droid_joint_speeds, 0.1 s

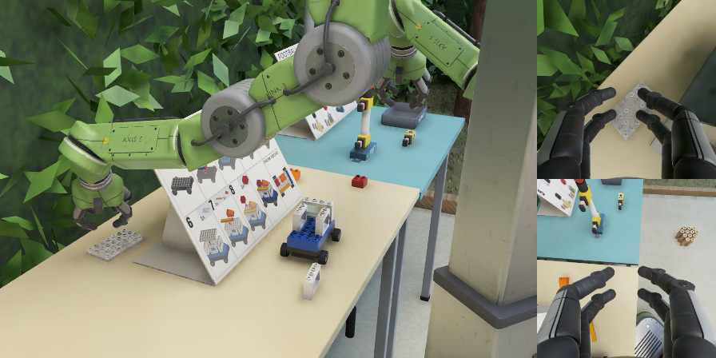R joints -12 -32 64 83 113 114 -78, 500 -233 260, 40 -41 -82, -71 -71 0, 32, tips 18 -24 147, 18 24 147, -18 24 147, -18 -24 146. L joints 40 0 44 35 52 -70 45, 559 445 74, 57 -13 -81, -22 -98 0, 29, tips 18 22 147, 18 -23 147, -18 -22 147, -18 23 147. Torso joints 830. Base. Camera -550 600 629, 83 -39 -40, -42 -91 0

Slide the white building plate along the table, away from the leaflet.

[0.00, 0.00, 0.00, 0.00, 0.00, 0.00, 0.00, 0.75, 0.000, 0.000, 0.000, 0.000, 0.000, 0.000, 0.000, 0.000, 0.000, 0.000, 0.000, 0.000, 0.02, 0.04, -0.13, -0.04, 0.01, 0.12, -0.14, 0.77, 0.000, 0.000, 0.000, 0.000, 0.000, 0.000, 0.000, 0.000, 0.000, 0.000, 0.000, 0.000, 0.000, 0.000, 0.000, 0.00]
